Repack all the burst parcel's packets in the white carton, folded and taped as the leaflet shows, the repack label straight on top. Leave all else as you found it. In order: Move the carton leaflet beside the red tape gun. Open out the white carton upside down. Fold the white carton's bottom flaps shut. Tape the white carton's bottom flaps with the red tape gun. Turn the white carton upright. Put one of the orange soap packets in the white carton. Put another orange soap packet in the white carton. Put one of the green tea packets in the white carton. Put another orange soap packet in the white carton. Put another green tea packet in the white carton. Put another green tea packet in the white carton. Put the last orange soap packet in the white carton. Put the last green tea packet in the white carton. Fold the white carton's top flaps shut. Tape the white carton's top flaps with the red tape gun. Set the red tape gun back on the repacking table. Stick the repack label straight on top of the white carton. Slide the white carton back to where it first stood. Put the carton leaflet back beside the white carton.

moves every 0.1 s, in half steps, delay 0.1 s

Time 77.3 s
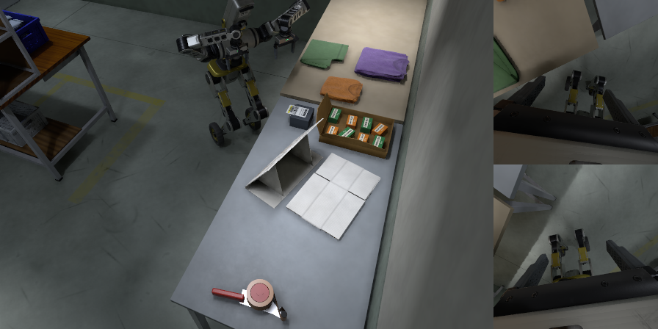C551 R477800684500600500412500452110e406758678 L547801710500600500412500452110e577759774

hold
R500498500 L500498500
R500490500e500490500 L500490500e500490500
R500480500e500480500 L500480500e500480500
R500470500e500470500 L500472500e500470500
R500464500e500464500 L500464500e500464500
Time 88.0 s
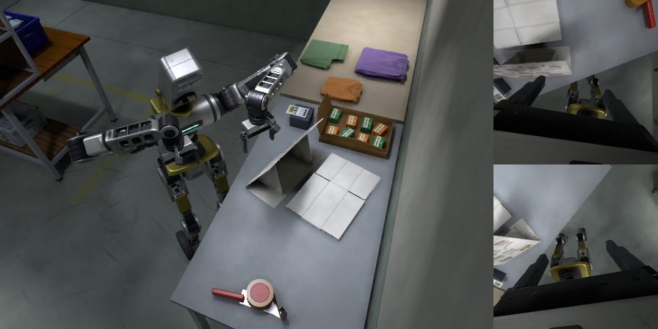C551 R435739442500600500416500446110e363697432 L504741472500600500416500446110e530699536

B504500575
B504501579
B504501580
B504500580
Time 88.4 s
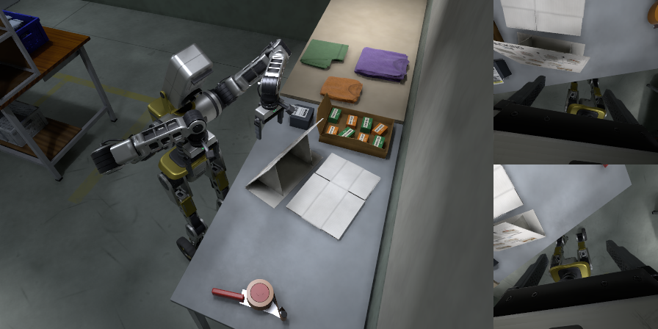C551 R455739447500600500430500428110e386697420 L515740492500600500430500428110e526699559

B504500578
B503500575
B503501570
B503500565
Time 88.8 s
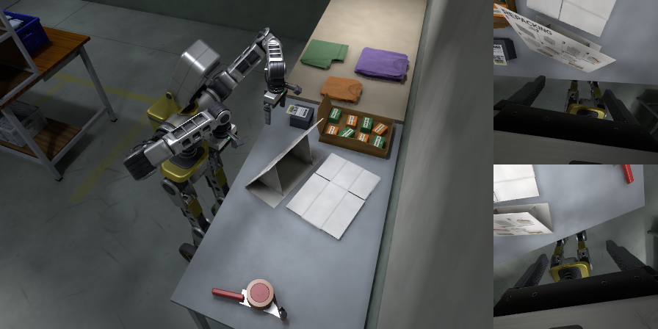C551 R473739456500600500449500414110e413697415 L521741514500600500449500414110e516699582

B503500558
B503500549
L499500498 B502500540
B501500530
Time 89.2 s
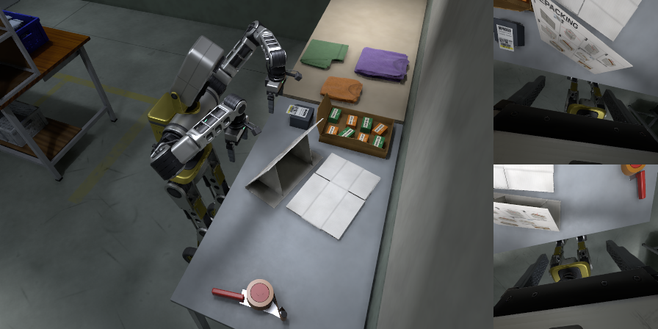C551 R486739466500600500465500406110e436697415 L523741531500600500465500406110e503699600

R499500498 L499500498 B501500520
hold
R499500498 L501500497
hold
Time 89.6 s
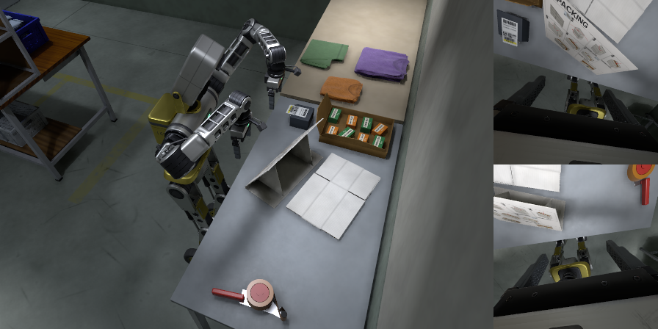C551 R488739468500600500468500405110e441697415 L522741535500600500468500405110e501699602

hold
hold
hold
hold
L480500465480492514500
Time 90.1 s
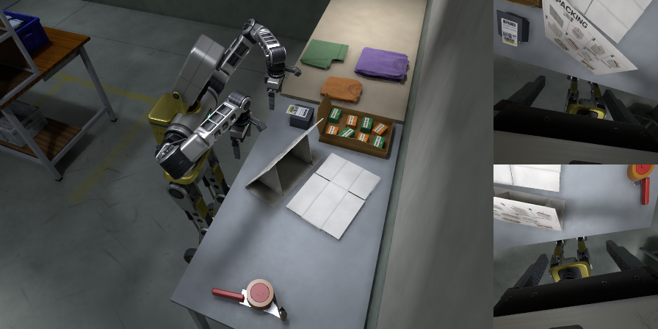C551 R488739468500600500468500405110e440697415 L522741534500600500468500405110e501699602

L462498427459484529500
L455494415453480535500e515522508
L456488417453478537500e512522510
L460476424455476540500e512524512
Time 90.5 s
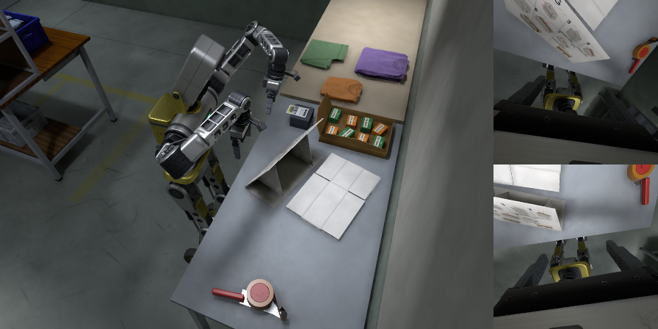C551 R488739468500600500468500405110e440697415 L514739518480592468485465408110e504703603

L466464432457476544500e512526512
L471456436460474545500
L475452441461474544500
L482444451465474546500
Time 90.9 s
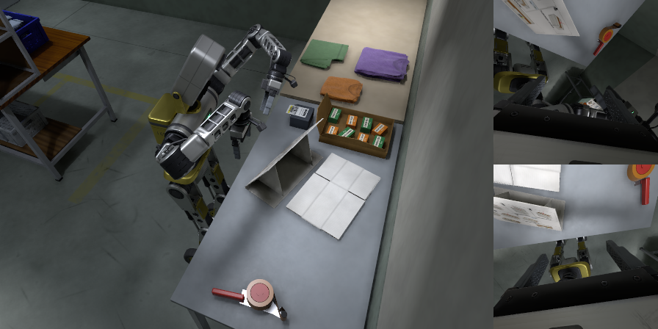C551 R488739468500600500468500405110e440697415 L508732506464572441513441420110e506707605

L493440459469474549500
L500436464469474549500
L505436469469474551500e504522513
L513436476472476552500
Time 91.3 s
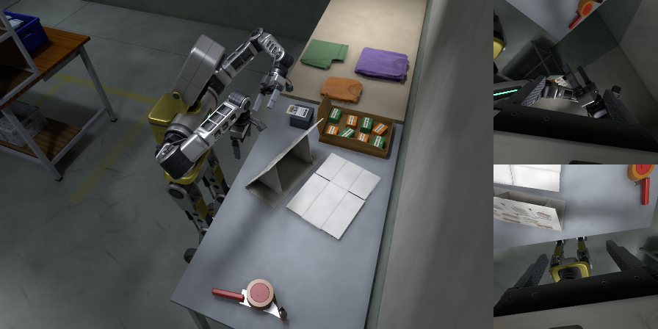C551 R488739468500600500468500405110e440697415 L507719497457541419550436441110e508713607

L523438484477476552500
L532440488478476554500
L537440493478476554500
L542446499478478554500
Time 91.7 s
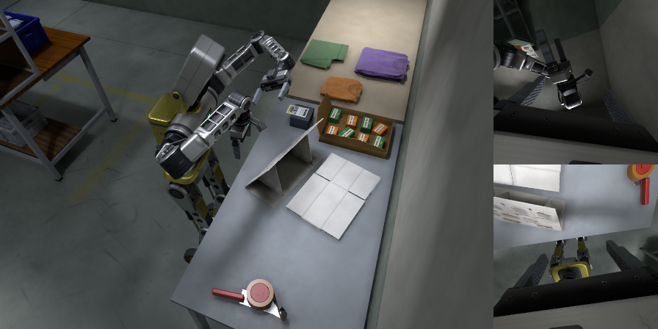C551 R488739468500600500468500405110e440697415 L512705493463509407581454463110e509718610

R499500507503502501500 L549452505480478555500
R503498546523510506500 L556458510481478556500e498520514
R504494585545518514500 L561460514481480556500
R506488602555522517500 L564468517481480556500
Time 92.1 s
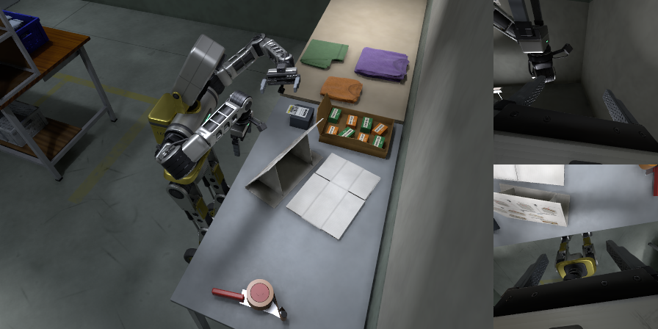C551 R488739474497599512463510408110e441697415 L523695495481483403598488483110e509723613

R509482603556524519497e526518498 L568476520484480557500
R510470596555526522500e523514502 L568484524484482557500
R511460590552528523500e522516500 L571490530484482557500
R516454581551530526500e524518499 L573500531484482557500
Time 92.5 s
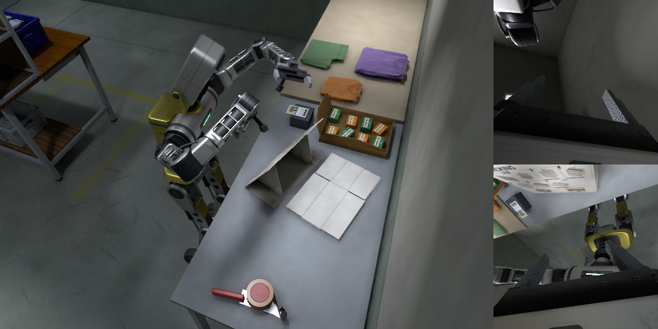C551 R490733498489583555441539429107e449701415 L540690500509467406594534497110e510730616

R519450575550528529500e524520499 L574506532484482557500
R524446566547528532500e522520500 L571516536485482559500
R527442558546528535500e522520500 L568524538485482559500
R532438551545530536500 L567532540486484556500
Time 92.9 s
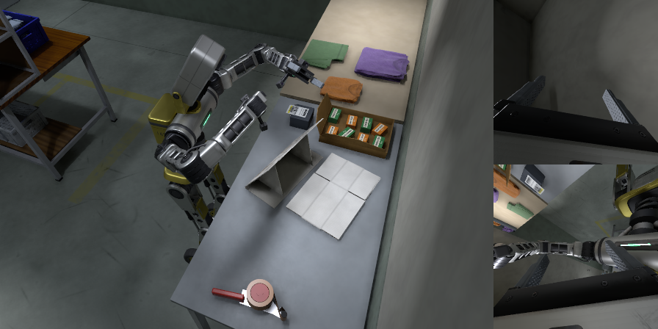C551 R495721512487555582419542459107e454705416 L555693508536466413570571502110e510740617

R537438542543530537497 L567536540486484556500
R541440533541528538500 L562544543486482558500
R546442526540526540500 L554556542487482560500
R551444517539526543500 L549562545486482558500
